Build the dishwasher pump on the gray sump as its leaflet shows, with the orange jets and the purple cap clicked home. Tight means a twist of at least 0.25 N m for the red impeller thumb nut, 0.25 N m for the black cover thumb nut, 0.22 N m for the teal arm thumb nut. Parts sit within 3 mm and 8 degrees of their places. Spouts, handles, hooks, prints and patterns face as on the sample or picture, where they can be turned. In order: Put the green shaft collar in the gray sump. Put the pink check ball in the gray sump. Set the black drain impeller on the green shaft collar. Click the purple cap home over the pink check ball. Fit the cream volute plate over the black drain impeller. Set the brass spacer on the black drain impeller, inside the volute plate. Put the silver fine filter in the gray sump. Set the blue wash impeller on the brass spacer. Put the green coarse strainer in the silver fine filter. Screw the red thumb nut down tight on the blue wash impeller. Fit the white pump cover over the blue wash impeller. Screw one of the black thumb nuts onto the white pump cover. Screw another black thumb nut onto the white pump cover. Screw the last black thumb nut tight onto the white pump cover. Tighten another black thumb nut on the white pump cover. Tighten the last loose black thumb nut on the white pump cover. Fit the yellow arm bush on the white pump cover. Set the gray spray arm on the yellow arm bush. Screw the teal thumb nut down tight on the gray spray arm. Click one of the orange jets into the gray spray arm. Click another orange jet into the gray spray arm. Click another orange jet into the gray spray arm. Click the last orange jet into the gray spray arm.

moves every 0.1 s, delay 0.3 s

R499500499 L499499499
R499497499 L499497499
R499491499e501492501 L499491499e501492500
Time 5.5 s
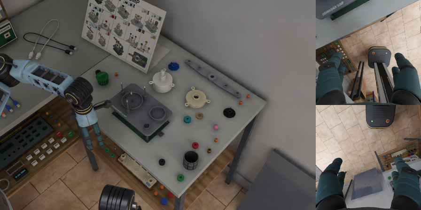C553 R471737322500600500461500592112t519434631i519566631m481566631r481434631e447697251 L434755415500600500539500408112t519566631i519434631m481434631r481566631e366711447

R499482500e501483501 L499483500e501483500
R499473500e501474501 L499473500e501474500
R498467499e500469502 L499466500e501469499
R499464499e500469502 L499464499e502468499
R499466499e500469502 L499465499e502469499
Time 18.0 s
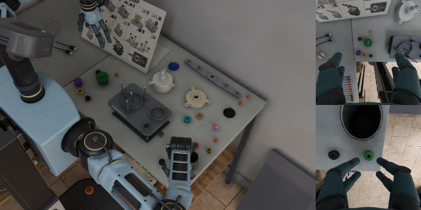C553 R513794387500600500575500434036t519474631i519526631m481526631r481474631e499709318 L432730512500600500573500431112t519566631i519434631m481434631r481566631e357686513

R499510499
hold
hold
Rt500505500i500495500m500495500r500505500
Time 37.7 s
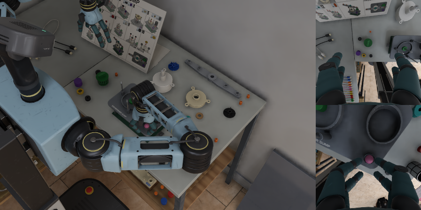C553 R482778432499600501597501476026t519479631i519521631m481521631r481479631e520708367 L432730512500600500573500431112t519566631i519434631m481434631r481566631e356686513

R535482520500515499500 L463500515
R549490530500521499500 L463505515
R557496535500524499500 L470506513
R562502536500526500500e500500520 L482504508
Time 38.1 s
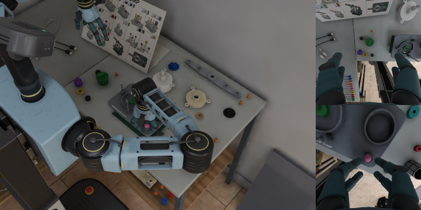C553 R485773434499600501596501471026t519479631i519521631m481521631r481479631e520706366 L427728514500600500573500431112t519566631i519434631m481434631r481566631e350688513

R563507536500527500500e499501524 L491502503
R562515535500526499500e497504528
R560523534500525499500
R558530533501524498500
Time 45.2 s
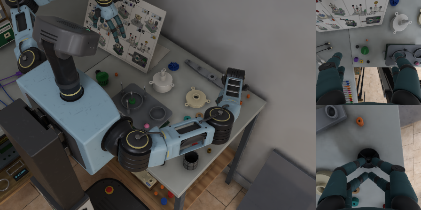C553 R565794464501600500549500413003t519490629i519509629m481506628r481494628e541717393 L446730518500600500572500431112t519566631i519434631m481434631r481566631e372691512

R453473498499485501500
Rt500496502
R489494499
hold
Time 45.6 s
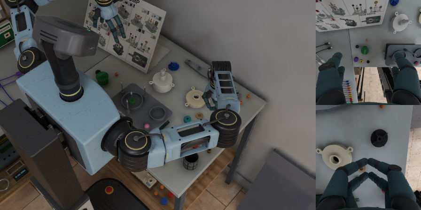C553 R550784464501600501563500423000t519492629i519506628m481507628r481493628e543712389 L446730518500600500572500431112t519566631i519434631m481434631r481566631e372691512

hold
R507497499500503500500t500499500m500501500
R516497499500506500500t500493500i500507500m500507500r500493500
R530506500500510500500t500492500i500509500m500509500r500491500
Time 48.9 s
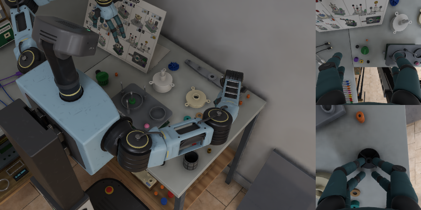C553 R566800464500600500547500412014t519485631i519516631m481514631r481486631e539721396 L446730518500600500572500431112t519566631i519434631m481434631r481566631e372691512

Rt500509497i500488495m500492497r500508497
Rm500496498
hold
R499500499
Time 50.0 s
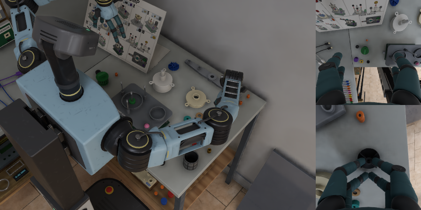C553 R566798464500600500547500412012t519487631i519515630m481507628r481494628e540720395 L446730518500600500572500431112t519566631i519434631m481434631r481566631e372691512

R443463498500482500500
R438463497500480501500
R436463497499479501500
R436463497499479501500
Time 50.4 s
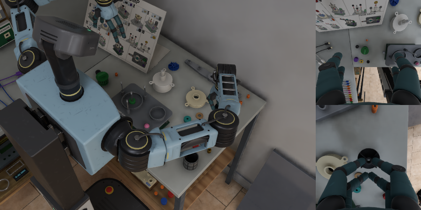C553 R554787464501600501559500419012t519487631i519515630m481507628r481494628e543714390 L446730518500600500572500431112t519566631i519434631m481434631r481566631e372691512

R435463497499479501500
R435463498500479501500
R435463498500479501500
R435463497499479501500e493481517
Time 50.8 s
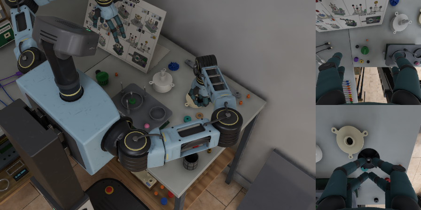C553 R534776464501600500576500434012t519487631i519515630m481507628r481494628e544709388 L446730518500600500572500431112t519566631i519434631m481434631r481566631e372691512

R435463497499479501500
R435463497499479500500
R435464498500479500500
R434470498500479501500
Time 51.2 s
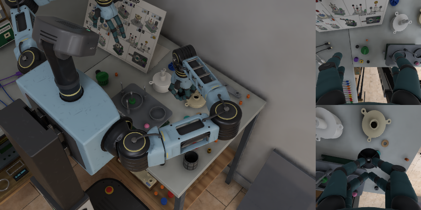C553 R513764464500600501588500453012t519487631i519515630m481507628r481494628e542704393 L446730518500600500572500431112t519566631i519434631m481434631r481566631e372691512

R432478497499478501500
R431490497499478501500
R432500497500478501500
R440510497500480501500
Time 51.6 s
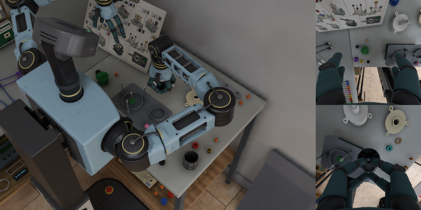C553 R493754464500600500597500475012t519487631i519515630m481507628r481494628e537699401 L446730518500600500572500431112t519566631i519434631m481434631r481566631e372691512

R451516497500484501500
R468521497500489501500
R482521498
R492516498
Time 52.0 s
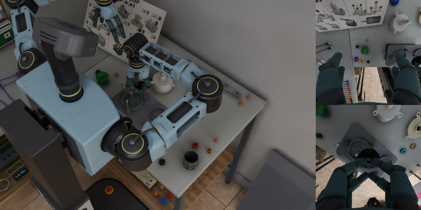C553 R473756464500600500600500497012t519487631i519515630m481507628r481494628e530699412 L446730519500600500572500431112t519566631i519434631m481434631r481566631e372691512

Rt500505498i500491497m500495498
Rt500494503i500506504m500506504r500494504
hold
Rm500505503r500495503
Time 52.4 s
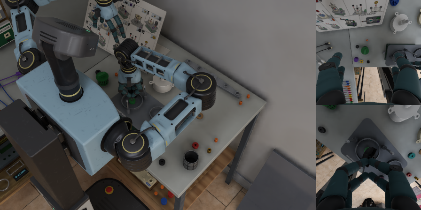C553 R468761464500600500600500502000t519493628i519506627m481507628r481494628e527702415 L446730518500600500572500431112t519566631i519434631m481434631r481566631e372691512

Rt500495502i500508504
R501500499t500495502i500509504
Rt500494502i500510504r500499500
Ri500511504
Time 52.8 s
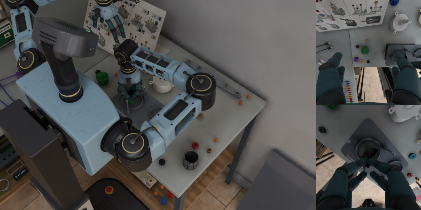C553 R468761464500600500600500502000t519491630i519506629m481512631r481488631e527702415 L446730518500600500572500431112t519566631i519434631m481434631r481566631e372691512

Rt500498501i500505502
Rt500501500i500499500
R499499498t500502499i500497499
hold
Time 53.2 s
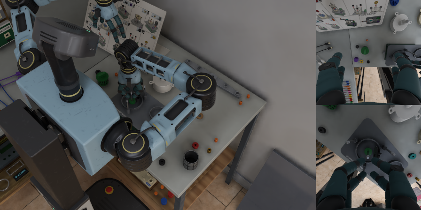C553 R468761464499600500600501502014t519485632i519516632m481512631r481488631e527702415 L446730519500600500572500431112t519566631i519434631m481434631r481566631e372691512

hold
hold
hold
hold
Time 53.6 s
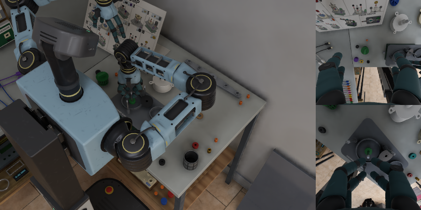C553 R468761464500600500600500502010t519487631i519513632m481512631r481488631e527702415 L446730518500600500572500431112t519566631i519434631m481434631r481566631e372691512

hold
R500490498498500501500t500490500i500510500m500511500r500489500
R502481498495501503500t500478500i500522500m500523500r500477500
R511477498492502504500t500475500i500525500m500525500r500475500
R522480496489503505500i500518499
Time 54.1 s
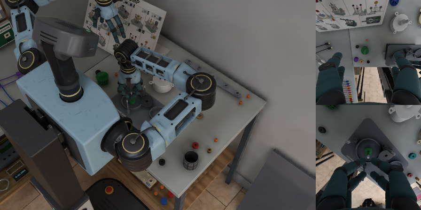C553 R468761464500600500600500502010t519487631i519513632m481512631r481487631e527702415 L446730518500600500572500431112t519566631i519434631m481434631r481566631e372691512

R533487494488503506500t500492500
R539495493489503506500
R536507493491502505500
R528520494
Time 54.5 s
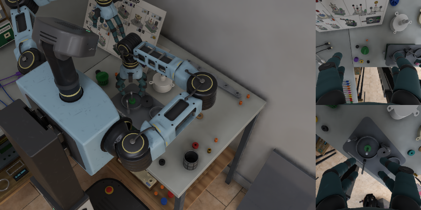C553 R472755463495600491600505499059t519462631i519537631m481536632r481463632e529701413 L446730519500600500572500431112t519566631i519434631m481434631r481566631e372691512

R516531495497501501500
R508537497
R503536498
R501530498
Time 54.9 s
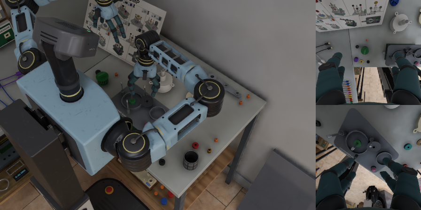C553 R483758461489598482599510497062t519461631i519539631m481539631r481461631e533705408 L446730518500600500572500431112t519566631i519434631m481434631r481566631e372691512

R500519498
hold
hold
hold
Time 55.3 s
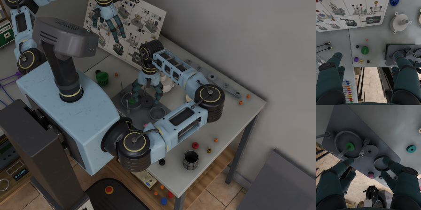C553 R484768461489598481599510496062t519461631i519539631m481539631r481461631e533709408 L446730519500600500572500431112t519566631i519434631m481434631r481566631e372691512

hold
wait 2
R501499498
hold
hold
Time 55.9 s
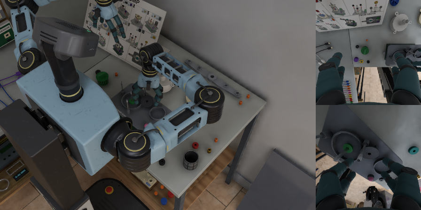C553 R484770461489598482599510496062t519461631i519539631m481539631r481461631e533710408 L446730518500600500572500431112t519566631i519434631m481434631r481566631e372691512

hold
R500505498500503500500
R500510498501505500500
R500516498501506500500
R499518499
R499518499501503500500
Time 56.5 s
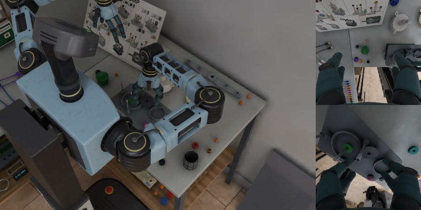C553 R484770461489598482599510495062t519461631i519539631m481539631r481461631e534710408 L446730518500600500572500431112t519566631i519434631m481434631r481566631e372691512

R499516498
R500511498
hold
hold
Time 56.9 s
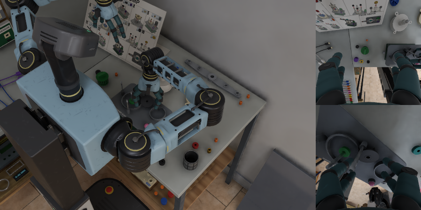C553 R484776461488598483599510490062t519461631i519539631m481539631r481461631e534713408 L446730518500600500572500431112t519566631i519434631m481434631r481566631e372691512

Rt500506500i500494500m500494500r500506500
Rt500501500i500498500m500498500r500502500
Rt500505499i500492499m500492499r500508499
Rt500505500i500495500m500495500r500505500
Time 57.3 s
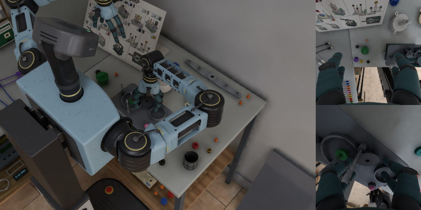C553 R484778460488598483599510489062t519461631i519539631m481538631r481461631e534714407 L446730518500600500572500431112t519566631i519434631m481434631r481566631e372691512

Ri500495500m500495500r500505500
Rt500505500i500496500m500496500r500504500
Rt500502499i500495499m500496499r500504499
Rt500505499i500490499m500492499r500508499
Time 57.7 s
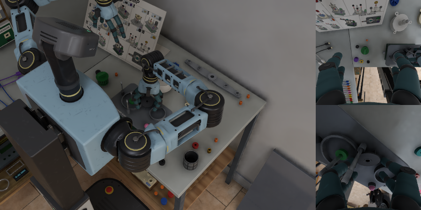C553 R484778460488598483599510489050t519467631i519533631m481532631r481468631e534714407 L446730518500600500572500431112t519566631i519434631m481434631r481566631e372691512

Rt500506499i500489498m500492498r500508498
Rt500508499i500488498m500492498r500508498
Ri500488498m500494499r500506499
Rt500508499
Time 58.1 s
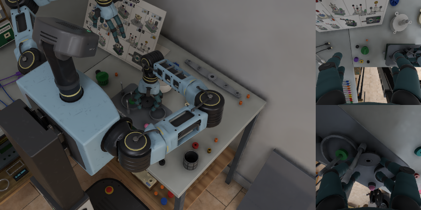C553 R484778460488598483599510490048t519467631i519531631m481525630r481475630e534714407 L446730518500600500572500431112t519566631i519434631m481434631r481566631e372691512

Rm500498500
hold
hold
R500491498t500507499i500490498m500501500r500498500 Lt500488500i500512500m500512500r500488500
R500482496i500490499
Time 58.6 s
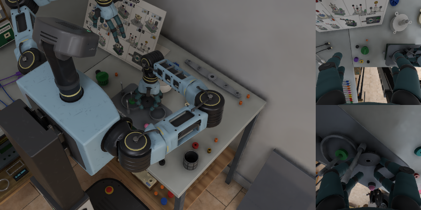C553 R484778460488598483599510490047t519468631i519531631m481521629r481481629e534714407 L446730518500600500572500431112t519566631i519434631m481434631r481566631e372691512

R501468495t500506499 Lt500489500i500511500m500511500r500489500
R501459494 Lt500489499i500510499m500510499r500489499
R501452494t500507499i500488498m500499500r500501500 Lt500489500i500511500m500511500r500489500
R501448494m500498500 Lt500489500i500511500m500511500r500489500
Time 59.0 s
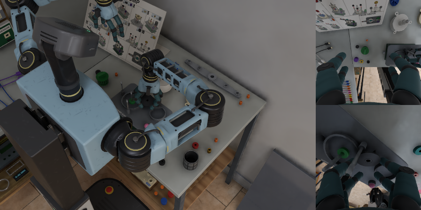C553 R484774460488598484599510490047t519468631i519532631m481521629r481479629e534712407 L446730519500600500572500431093t519554631i519445631m481445631r481555631e372691512

R501449494i500487498 Lt500495500i500510500m500510500r500495500
R500453495500499501500i500488498 Lt500495500i500504500m500504500r500496500
R501470499504498503500 Li500504500m500504500r500496500
R502487504508497506500t500506499i500490498m500501500r500498500 L501500497t500493500i500509500m500509500r500490500
